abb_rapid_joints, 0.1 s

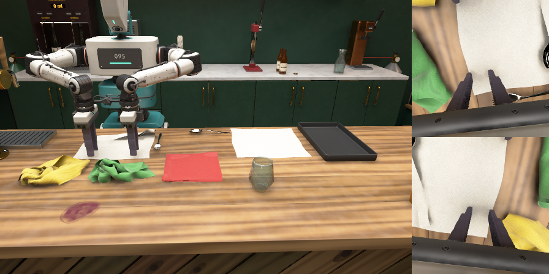R joints 93 10 -99 65 98 -84 -36, 542 -46 945, -3 0 -100, 100 0 -3, 38. L joints 94 21 -100 72 97 -84 -39, 545 115 947, -2 0 -100, -100 0 2, 37. Torso joints 398. Base. Camera 1599 353 1463, -91 3 -40, 3 100 1
T_ROB_R: MoveAbsJ [93.1,10.2,-99.2,65.1,97.6,-84.3,-36.1], vmax, fine, tool0;
T_ROB_R: g_MoveTo 37.8;
T_ROB_L: MoveAbsJ [93.9,20.7,-99.8,72.2,96.9,-84.1,-39.0], vmax, fine, tool0;
T_ROB_L: g_MoveTo 36.9;
Set_torso [397.8];
Set_base [0.0,0.0,0.0];

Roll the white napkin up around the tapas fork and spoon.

T_ROB_R: MoveAbsJ [92.4,10.2,-99.6,65.3,96.4,-83.0,-35.9], vmax, fine, tool0;
T_ROB_L: MoveAbsJ [93.5,20.6,-100.6,72.3,96.1,-82.4,-38.9], vmax, fine, tool0;
Set_base [-0.1,0.0,0.0];
